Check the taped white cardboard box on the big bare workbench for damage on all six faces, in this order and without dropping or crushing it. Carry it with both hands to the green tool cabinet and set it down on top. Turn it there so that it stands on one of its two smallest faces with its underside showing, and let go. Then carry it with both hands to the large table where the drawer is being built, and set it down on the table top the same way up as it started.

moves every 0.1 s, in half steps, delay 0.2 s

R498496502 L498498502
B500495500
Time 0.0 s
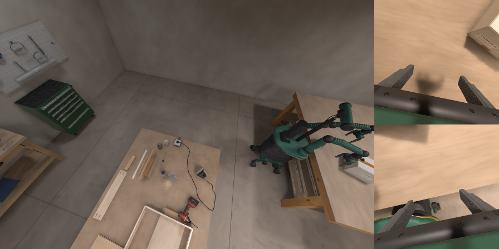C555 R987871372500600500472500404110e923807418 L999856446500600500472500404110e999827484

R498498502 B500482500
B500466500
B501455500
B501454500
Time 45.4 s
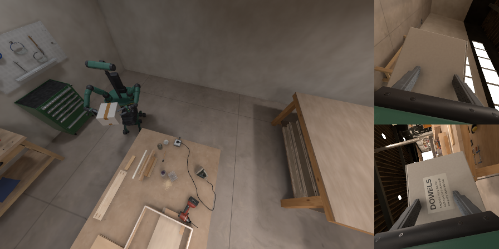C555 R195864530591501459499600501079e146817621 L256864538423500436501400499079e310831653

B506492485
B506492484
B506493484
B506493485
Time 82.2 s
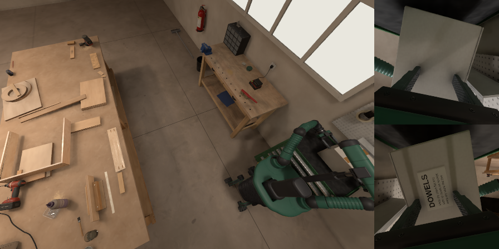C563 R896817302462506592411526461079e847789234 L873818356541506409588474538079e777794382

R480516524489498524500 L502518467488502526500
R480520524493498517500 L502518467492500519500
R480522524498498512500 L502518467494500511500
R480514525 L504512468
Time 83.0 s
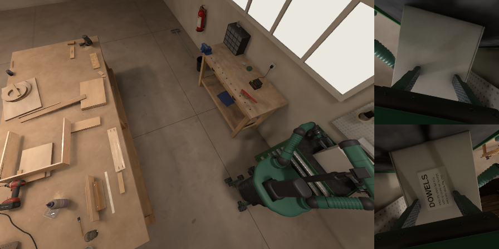C563 R895827301460504592408499460080e850793234 L872827355540504408592501540079e779797384

R488498514 L501504482
R494498499 L495504497
R504498475e505508482 L484504521
R515498451497500496500e512518461 L475500546
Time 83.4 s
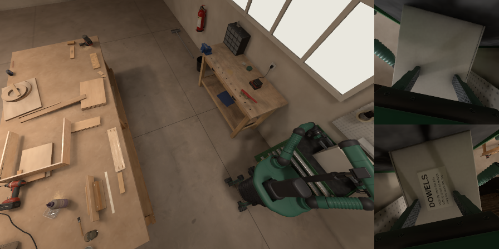C563 R896827301460504592408499460080e850793234 L872827355539503408592501539080e779798384

R520496442e513524455 L475496555
R520496447e513526459 L478496549
R516498458e512524470 L482496538
R509498471e510520481 L486498526
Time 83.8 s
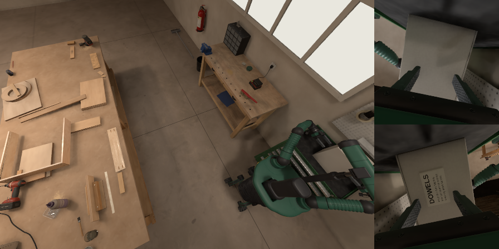C563 R899827292460506592408500460080e853797225 L868828364539505408592500540080e778801386

R503498486e507512490 L492498514
hold
R498496499
hold
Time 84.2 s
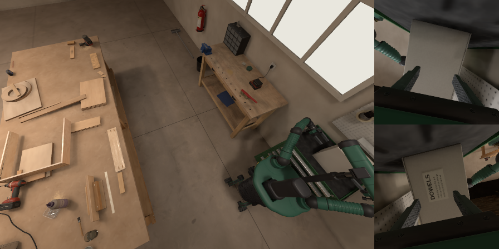C563 R901827287460506592408500460080e854799223 L866828370539506408592499540080e778802388

hold
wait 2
R491498518500502500500 L509496480500502500500
R483498536 L519496460
R478496545500504500500 L524494452500504500500
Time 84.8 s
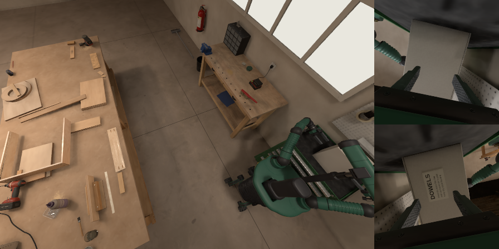C563 R901827287460506592408500460080e853798223 L866828369539506408592500539080e778802387

R479496543 L524494456
R484496534500502500500 L519494465500502500500
R487496525500502500500 L512496473
R492496511 L506496485
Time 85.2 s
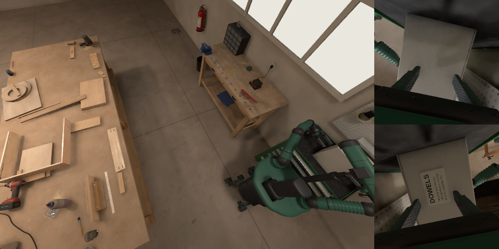C563 R897827297462505592407500462080e850794226 L871827360537505407593500537080e782801385

R496496503 L501496494500500500500
hold
R498498499
hold
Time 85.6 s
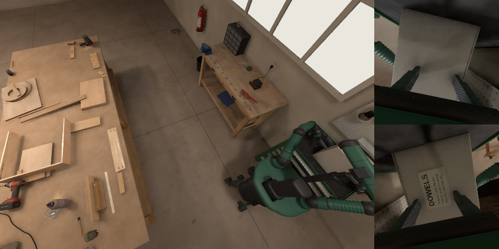C563 R896827299463505593407500463080e850793227 L873827357536505407593500536080e782801384

R495496504 L498498495
R493496510 L499496488
R493498512 L501496485
R493498512 L504496484
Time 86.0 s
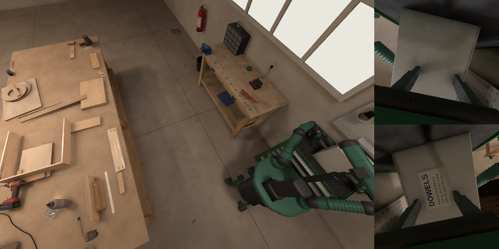C563 R896827300463505593407500463080e849792227 L873827357537505407593500537080e782800384

R491498516 L504496480
R491498520 L504496475
R490498522 L504496472
R489496524 L504496471500504500500
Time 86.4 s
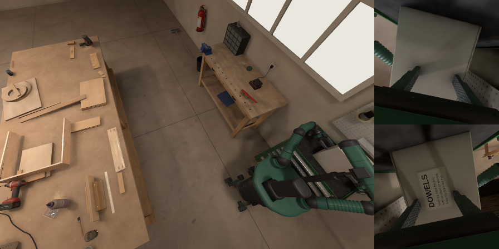C563 R895827301462505592408500462080e850793227 L874827356538505408592500538080e782799384

hold
hold
R489490524 L504490471
R491480525 L505480469
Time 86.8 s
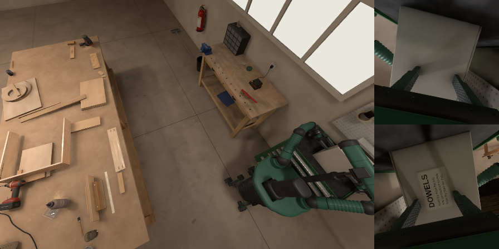C563 R895827301462505592408500462080e850793227 L874827356538504408592500538080e782800384

R492462527502502492500 L505462469503504495500
R488444526508502481500 L504444468508504481500
R484442525512502473500 L500440466511504472500
R484450525514502469500 L500450466511504467500
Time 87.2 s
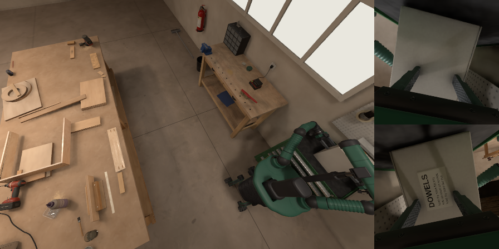C563 R896823301462506592408506462080e848791227 L875823356538506408592494538080e781798383

R487458529515502467500 L504458468512504465500
R489464528514502469500 L506466467511504467500
R488468527514502469500 L505468466511504467500
R488468527515500467500 L502470467512504465500
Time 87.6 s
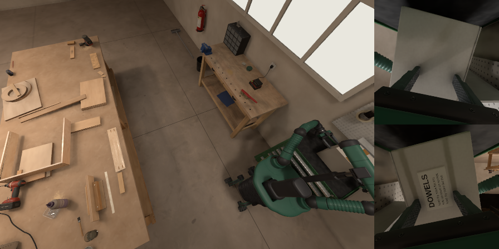C563 R897816302464506593412532464080e846789227 L875816356540505408588469536080e779796382

R485470528517500468500 L498472465512502465500
R485474528516500470500 L500474466513504468500
R483476527516502470500 L501478464513504468500
R485480528516500470500 L501480464513504468500
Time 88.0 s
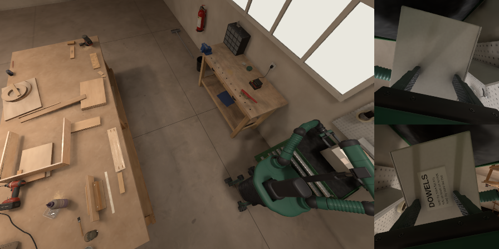C563 R897814302464505593424556467080e846789226 L875813356542505409577445533080e777795382

R483482527516500470500 L501484464513504468500
R483484527516500470500 L500488466514504466500
R481486526514500469500 L500492466514504466500
R481490526516500470500 L500496466513504468500
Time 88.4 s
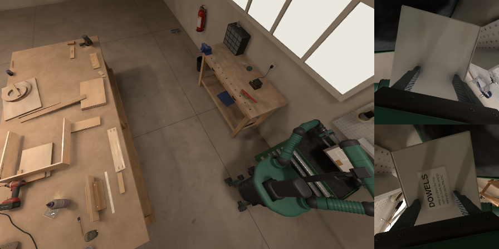C563 R897813302465504594440576474080e846788225 L875812356543503410560425526080e776795383

R481492526516498470500 L501498464513504468500
R481496526516498470500 L499498463514502469500
R481498526516498470500 L498502465514502469500
R480500525516498470500 L498504465515504467500
